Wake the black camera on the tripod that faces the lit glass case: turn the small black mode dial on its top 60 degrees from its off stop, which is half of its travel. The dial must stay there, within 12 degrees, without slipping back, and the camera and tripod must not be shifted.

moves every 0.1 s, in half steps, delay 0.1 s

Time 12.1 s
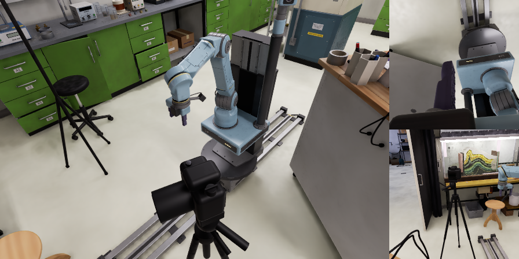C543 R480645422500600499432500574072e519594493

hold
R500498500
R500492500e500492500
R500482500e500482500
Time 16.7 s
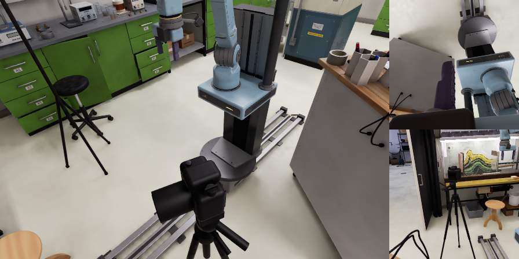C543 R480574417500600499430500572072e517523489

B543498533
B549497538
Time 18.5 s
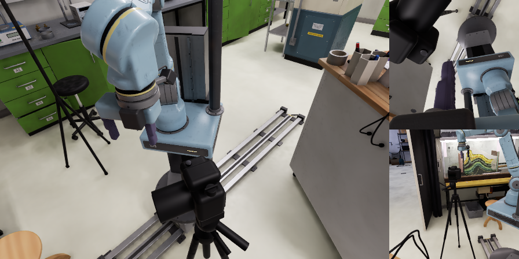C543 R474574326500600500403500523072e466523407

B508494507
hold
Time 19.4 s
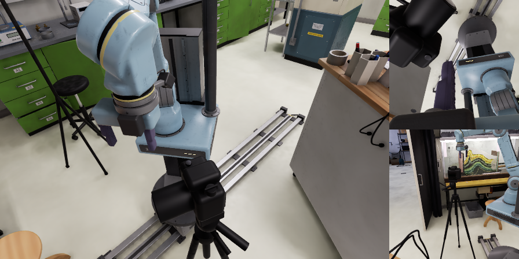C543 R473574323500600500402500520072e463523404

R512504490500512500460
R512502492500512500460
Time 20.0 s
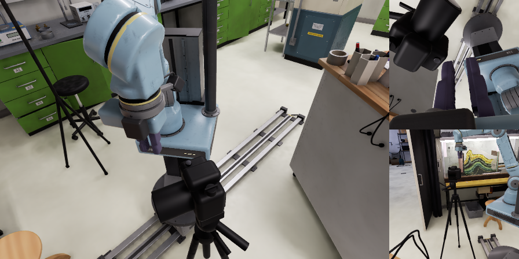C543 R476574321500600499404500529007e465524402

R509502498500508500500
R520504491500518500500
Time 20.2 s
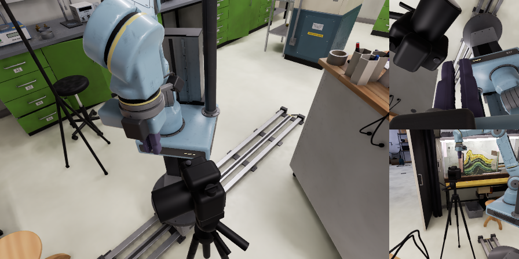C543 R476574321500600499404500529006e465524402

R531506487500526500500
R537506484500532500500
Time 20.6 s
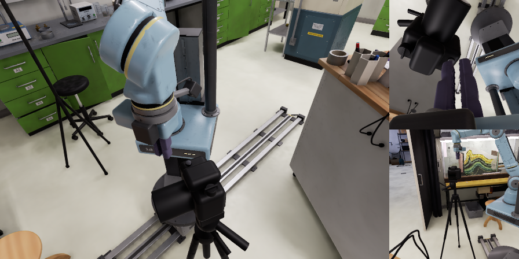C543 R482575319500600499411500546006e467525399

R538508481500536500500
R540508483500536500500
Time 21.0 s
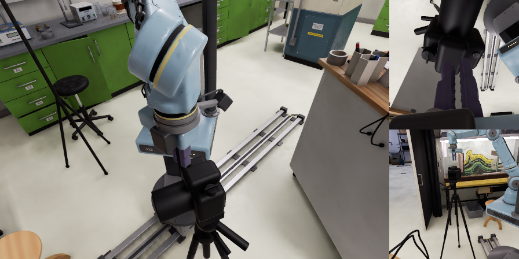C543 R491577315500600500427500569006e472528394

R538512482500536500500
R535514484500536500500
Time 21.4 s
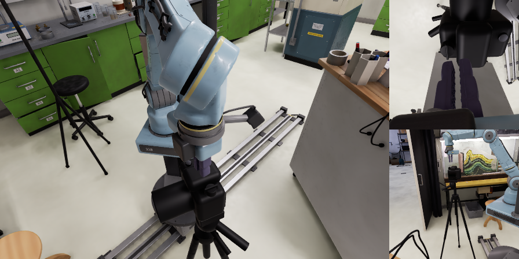C543 R499580312500600500448500586006e478532390

R520510491500518500500
R513508494500512500500
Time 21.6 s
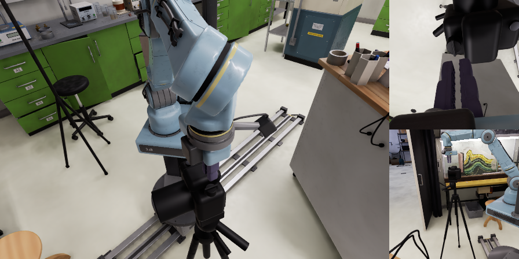C543 R502581310500600500457500590006e480533388

R507502497500506500500
hold
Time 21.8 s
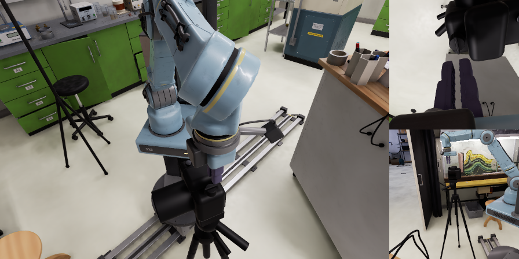C543 R504582310500600500461500592006e481534387

R498500500
hold
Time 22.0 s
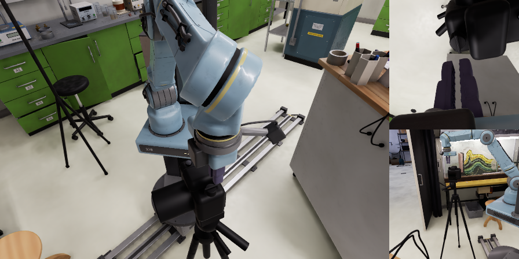C543 R504582310500600500462500593006e481534387

R500502500
R498514500498500500500
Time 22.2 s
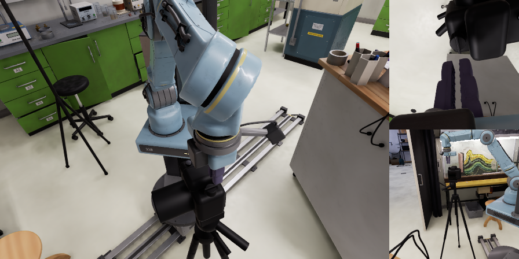C543 R504582309500600500462500593006e481534387

R498526500
R498528502
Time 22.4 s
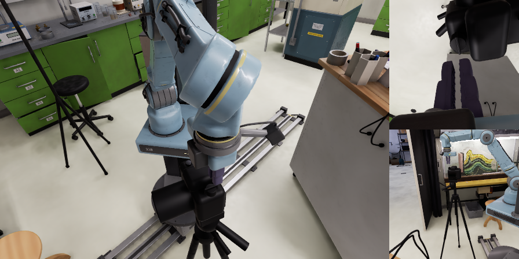C543 R504583309500600500462500593006e481534388

R498526502
R497516504
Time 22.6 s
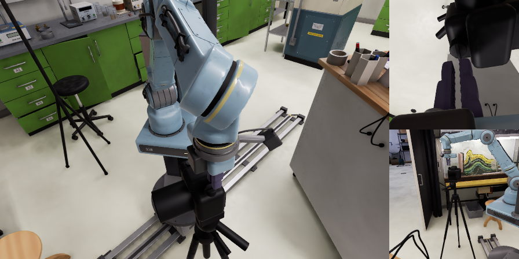C543 R504586309500600499462501593006e481534388

R497508506
R499504504
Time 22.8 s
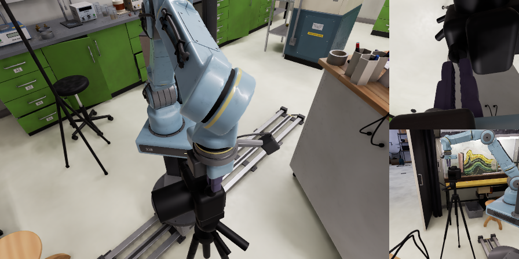C543 R503589310500600499462500593006e481534388

R500506502
R500508500
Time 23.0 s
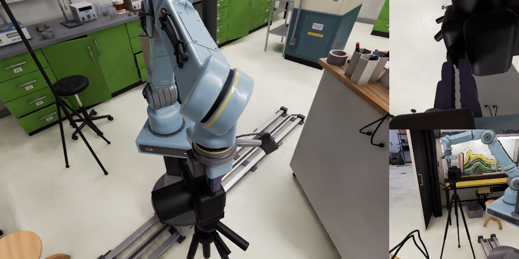C543 R503589310500600499462501593006e480533389

R500508502
hold
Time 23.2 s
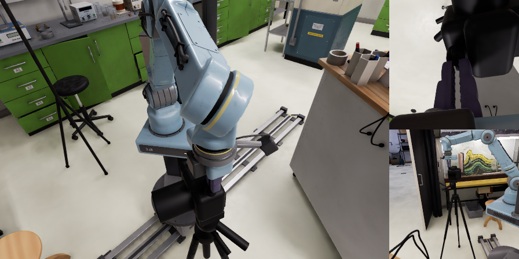C543 R503590310500600499462501593006e480533388

hold
hold
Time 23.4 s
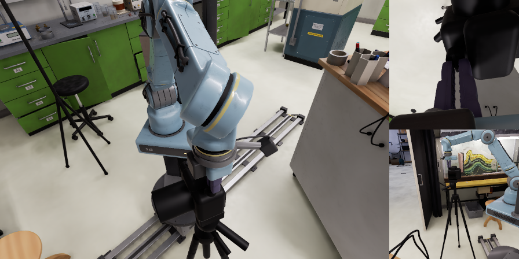C543 R503590310500600499462501593006e480533389

R500500500500502500494
R500500502
hold
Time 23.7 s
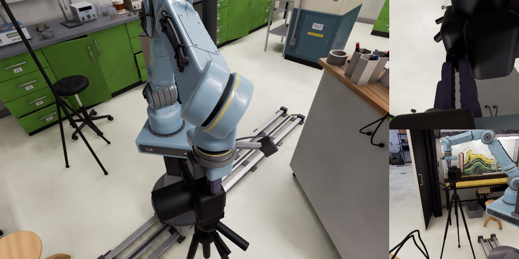C543 R503590310500600499463501593006e480533388

hold
hold
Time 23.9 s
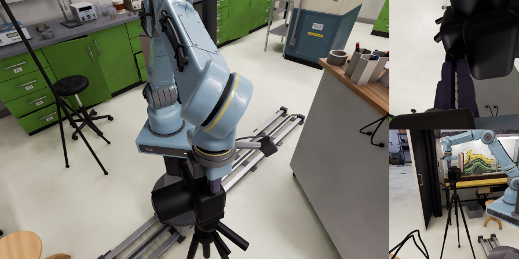C543 R503590310500600499463501593004e480533389

hold
R500500500500504500500
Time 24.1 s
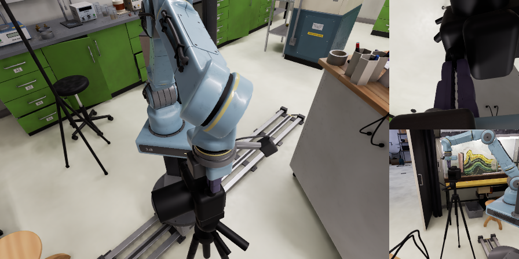C543 R503590310500600499463501593004e480533389

R500500500500512500500
R498500500500522500500
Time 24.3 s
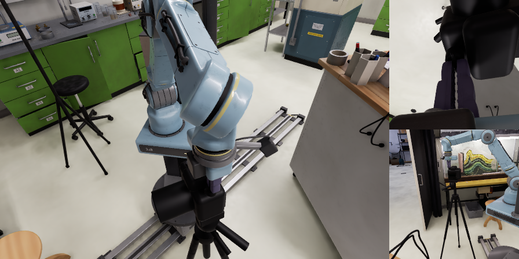C543 R503590310500600499464501593004e481533389

R498500498500532500500
R498500498500538500500
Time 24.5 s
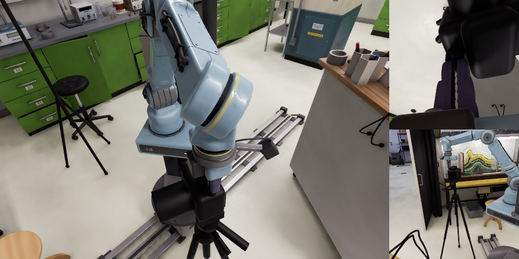C543 R503590310500600499471501596004e481533389

R498500498500540500500
R498500498500538500500
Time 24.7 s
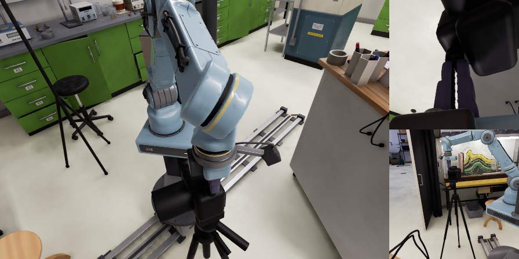C543 R503590310500600499486501599004e482534389

R498500498500538500500
R498500498500538500500
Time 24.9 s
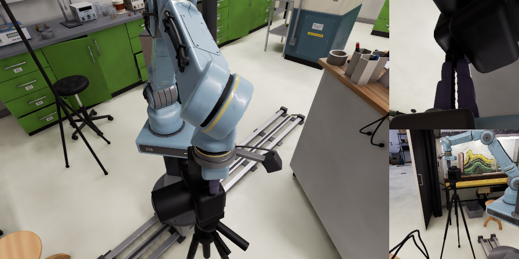C543 R503590310500600499500501600004e483534389

R498500498500538500500
R498500498500538500500
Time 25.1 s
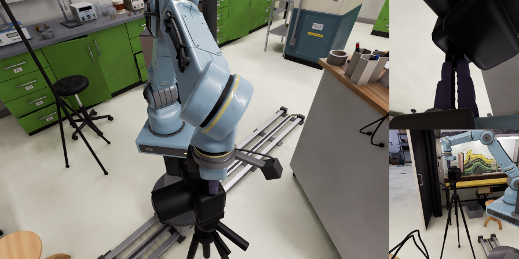C543 R503590310500600500515500599004e483534389

R498500498500538500500
R496500497500538500500
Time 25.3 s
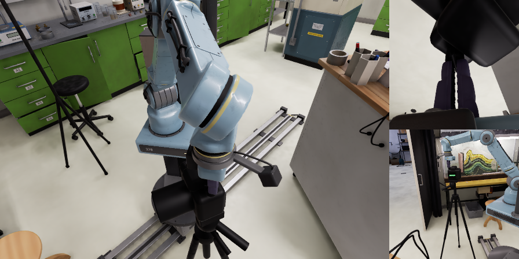C543 R503590309500600500530500596004e484534389

R496500497500540500500
R496500497500534500500
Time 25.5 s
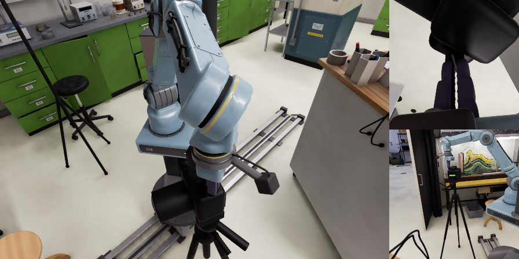C543 R503590309500600500543500590004e485535389

R498500500500526500500
R498500500500518500500
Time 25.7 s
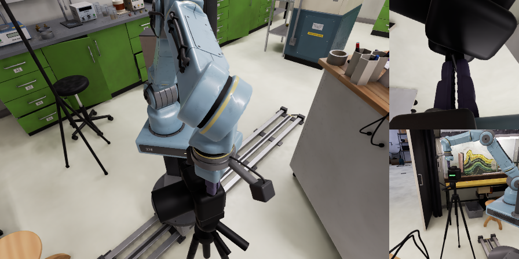C543 R503590309500600500555500583004e486535389

hold
hold
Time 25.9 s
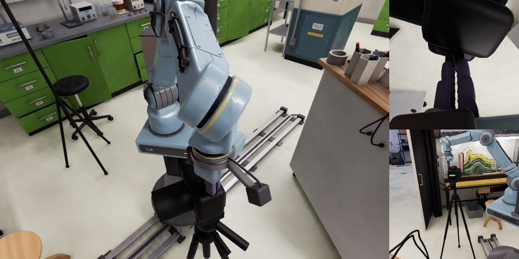C543 R502590309500600500561500579004e486535389

R498500500500500500510
R498500500500500500503
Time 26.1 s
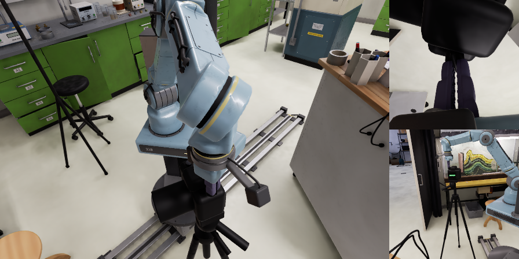C543 R502590309500600500562500579004e486535389

R496498497
R498488498
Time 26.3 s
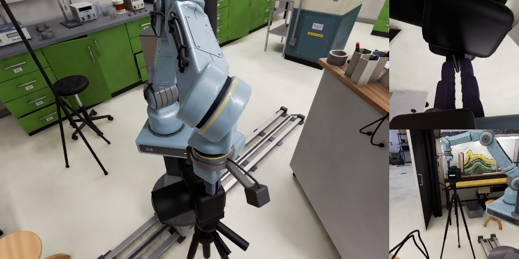C543 R502590309500600500562500579008e486535389

R502478500
R507466507
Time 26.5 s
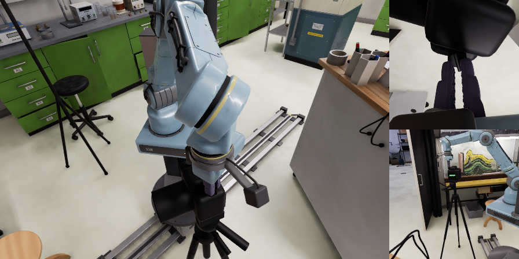C543 R502589309500600500562500579008e486535389

R512458512500500500540
R518454522500500500540
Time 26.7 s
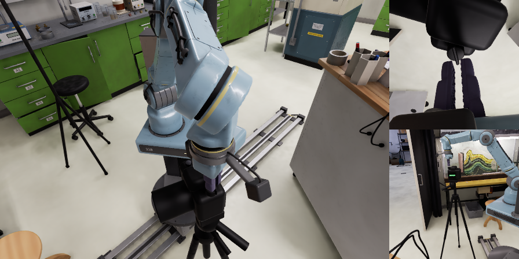C543 R502586309500600500562500579008e486535389

R525456529500500500540
R525464529500500500540
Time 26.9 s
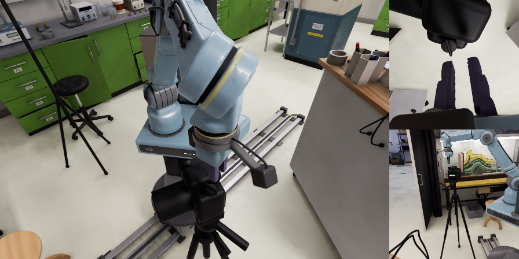C543 R504581312500600500562500579021e486534391

R520474522500500500537
R510488512
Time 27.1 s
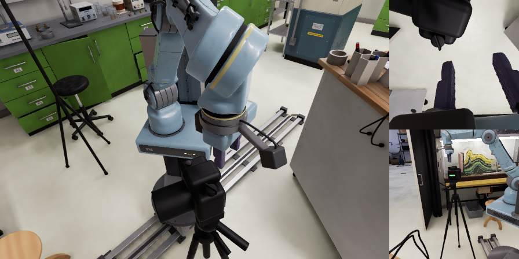C543 R507576315500600500562500579049e486532394

hold
R500500500
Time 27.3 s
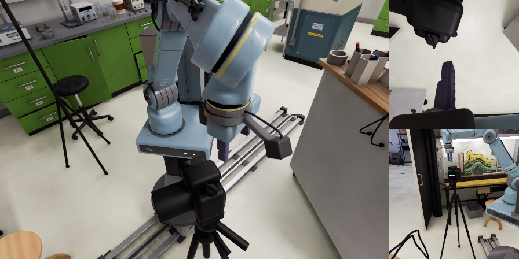C543 R508575317500600500562500579072e486532395

hold
hold
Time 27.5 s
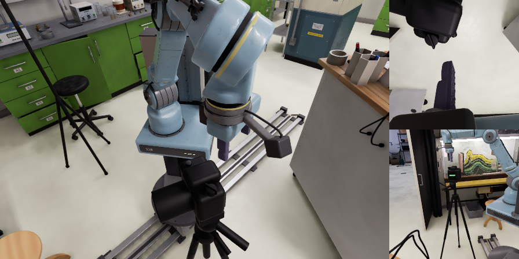C543 R508575317500600500562500579072e486532395

hold
hold
